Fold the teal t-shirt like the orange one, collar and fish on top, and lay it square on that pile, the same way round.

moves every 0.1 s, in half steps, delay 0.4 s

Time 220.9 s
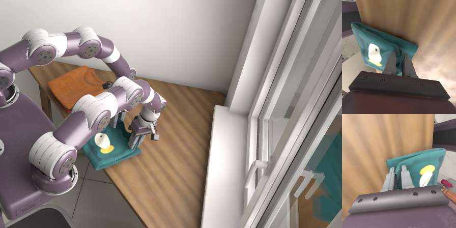C550 R511892536473595485421469447030e498786507 L491892558491592461579531553031e461784559

R526500517504500493500 L526500517505500491500
R528500517505500491500 L526500517505500491500
R528498517507500492500 L528498517505500491500
R526496517507500492500 L526494517507500492500
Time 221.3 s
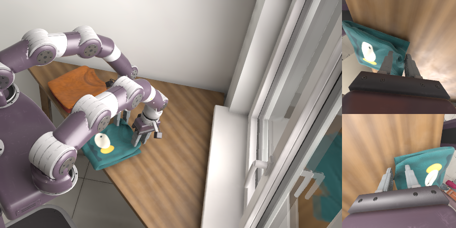C550 R516891539478597489419476446034e498786507 L496892562496594465580524554034e461784560

R524492516505500491500 L524492516507500492500
R522486516505500491500 L524486516505500491500
R521476513508500490500 L519476513505498491500
R516466509508500490500 L516464509508498490500
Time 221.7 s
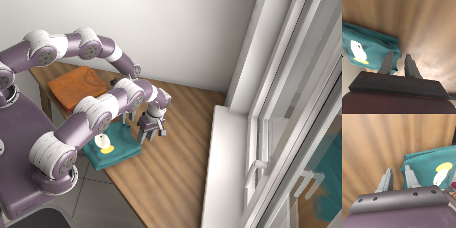C550 R521891542483598492418481445034e499788507 L501892565501595468582518555034e461786560

R509466505505500491500 L509464505507500492500
R502480501504500495500
L500494500501500498500
hold
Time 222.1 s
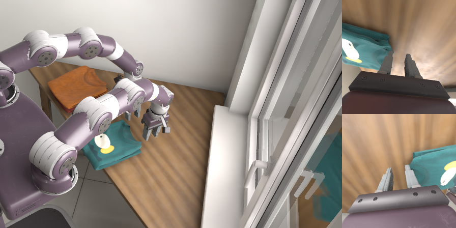C550 R527888546490599497417490445034e499784506 L507888569507596472582510556034e461782560

hold
R497494497503500497500 L499494497505500497500
R495490496506500494503 L499490497509500497503
R495486496509500490500 L501486498513500494500
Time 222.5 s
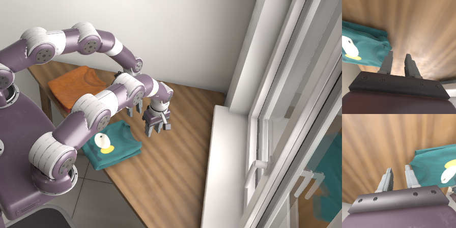C550 R528885547494600499417494444034e499781506 L508885570510596475582506556034e460779560

R495484496512500489500 L503484499515498492500
R495482496513498487500 L500484500518498491500
R493482496515498486505 L500482500520498490505
R493484496518500483500 L501482498523500488500
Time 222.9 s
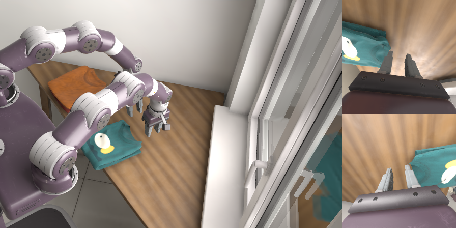C550 R527884547497600502417498444037e498777506 L508884570512597479583502556037e460775558

R493482496518500483503 L500482500525500489503
R496484494519498481500 L497484501526498490500
R496486494521498482504 L498484499527498488504
R495488496521498482500e493480496 L501486498521500480500
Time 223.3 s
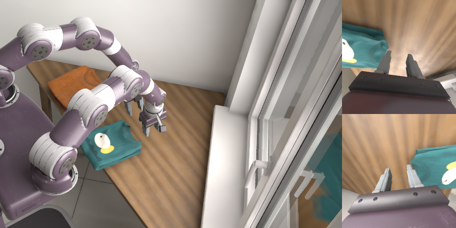C550 R526880546507599513418513444042e495768504 L508881570520598492581488557042e460768554

R497488497521498480504 L501486498516500476504
R498490499523496480500 L497488501514502475500
R498490499521496482500 L496490499512502477500
R496492499520496483503 L494492498510502476504
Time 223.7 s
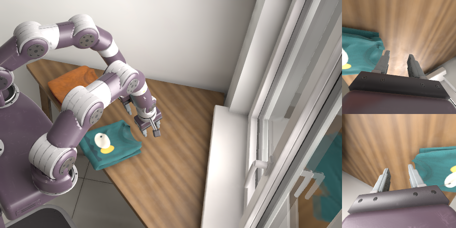C550 R526877545520594527421532447049e492762501 L509878570529595511579470553049e459762549

R497494497517498480500 L494494498512502475500
R499492497516502476503 L494494498515500473500
R497494497514504475500 L495494496516500476500
R495496496511506474500 L497494497516500478504
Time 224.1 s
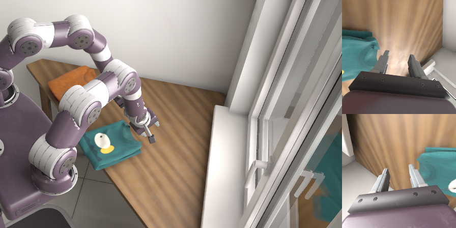C550 R525876545532585542429551452056e491762500 L509876570545587520572451549057e456762547

R497498495508506475500 L495496496513500479500
R495498496507506479500 L495496496513500481500
R496496499507504483500 L497498497511500485500
R496498499506502487503 L497498497508500488500
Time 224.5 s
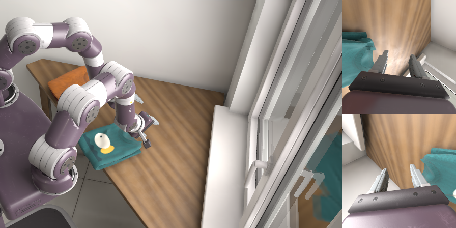C550 R525875545546573551438567459059e488766502 L508874570561574528562434542061e455765545

R498500499502502492500 L497498497505500491500
R498498499
hold
L500498500
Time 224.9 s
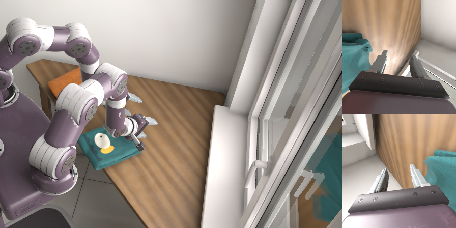C550 R524874544557563552447577465059e484770504 L507874569569563534553423536061e455770544

hold
hold
hold
hold
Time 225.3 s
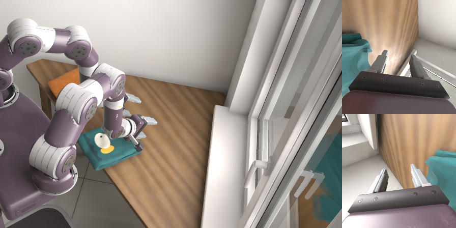C550 R524874544559562552449579465062e484770504 L507874569571561535551421534061e455771544

hold
B498501500
B490502499
B478504497
B466507496
B456510495
B448512494
B442513493
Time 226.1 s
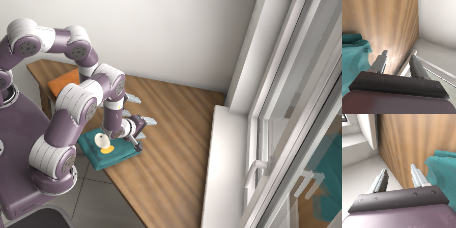C550 R523875544559562552448578465062e482770504 L506875569571561535551421535061e453771543

B438514493
B436515493
B437514493
B441513493
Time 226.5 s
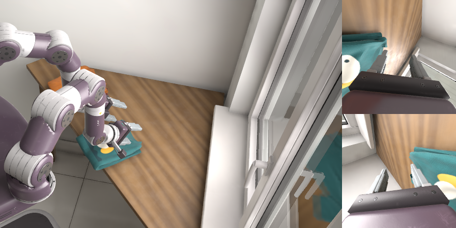C550 R504874532560562551448579466062e460770492 L488874558572561534551421533061e432770532

B447512494
B455510495
B465508496
B478505498
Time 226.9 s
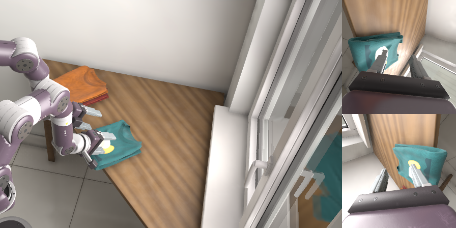C550 R480874519561561550447579468062e436770480 L464874545572561532552421532061e408771521

B489502499
hold
hold
hold
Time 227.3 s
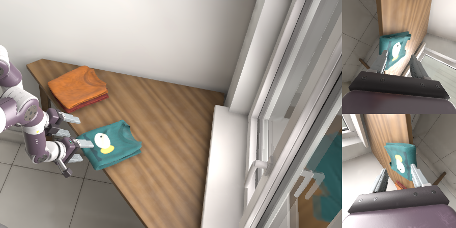C550 R464874511562561549447579468062e421771473 L448874537573561531552421532061e395771514

hold
hold
hold
hold
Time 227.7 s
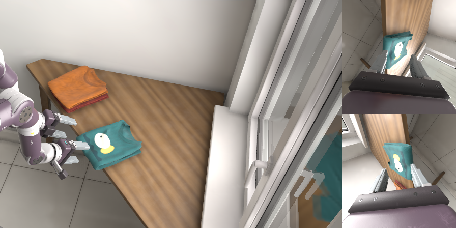C550 R464875510562562549447578468062e421770472 L448874536573561531553421532061e394771514

R499504497501500498500 L499504497501500498503
R499506496504500495500 L497508495504498495500
R499510496505500491500 L497510495504498493500
R499516496505498491503 L497514495507498492500
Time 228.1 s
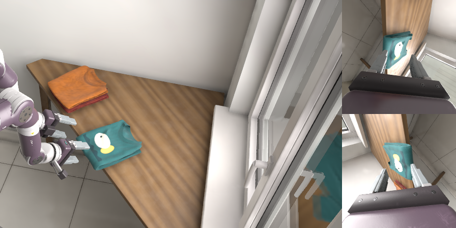C550 R463874510562562549447579468062e421770472 L447874536573561531553421532061e394771514

R499518496506498489500 L498518493508498490500
R500520494508500488500 L496520492508498488503
R502522494509500486500 L498522493509496486500
R501522496509498484503 L497524495509496486500
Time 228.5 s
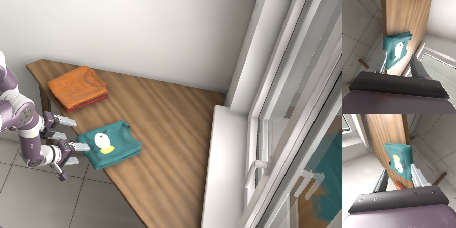C550 R463876510564558550450581470062e421775473 L447876535575558533549418530064e395775512

R503524497509498484500 L499524496509496486500
R503526497509498484500 L501526496511496487500
R505528497509498484500 L503528497511494485500
R506528500509500484500 L504528499511494485503
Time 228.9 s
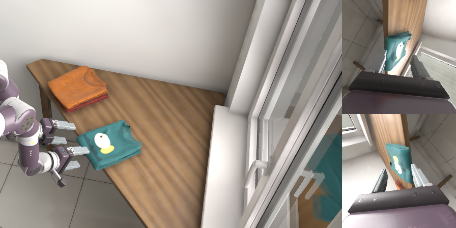C550 R464881509569549554458587474068e420786473 L447881534579548538541413526067e396786510

R510528503509500484500 L504526499511494485500
R509526505509498484500 L506524500511494485500
R511524504509498486500 L506524500511494487500
R513518504509498486500 L508520501508494488500
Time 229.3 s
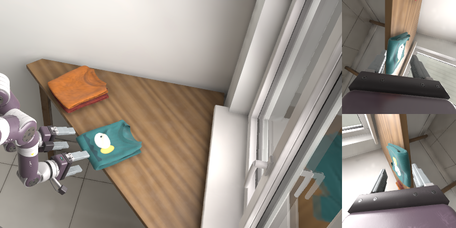C550 R465887508573537557469593480068e420799472 L448887534582537544531407520067e396799506

R518516508508498490500 L513516504508494490500
R523514514507498492500 L520514511507496492500
R524508516504498495500 L524508516504498495500
R522502518 L524502518501500496500
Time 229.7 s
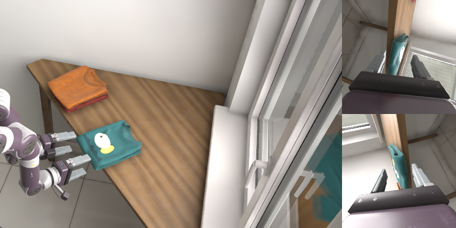C550 R467893510576526560479597485068e420809471 L450892534583526550521403514070e395809504

R520498517501500498500 L520498515501500498500
R517498512 L517498512
R511496506 L510496508
L501498503
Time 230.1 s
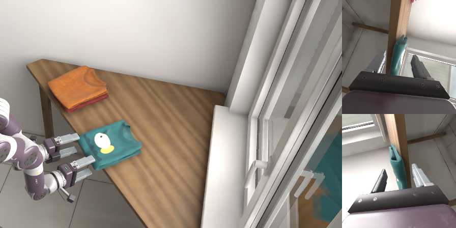C550 R473896513577518562486598490068e421818468 L455896537583518553514402510070e394818504

hold
hold
R503498503 L502498501500500500497
R510500508500500500492 L505498504
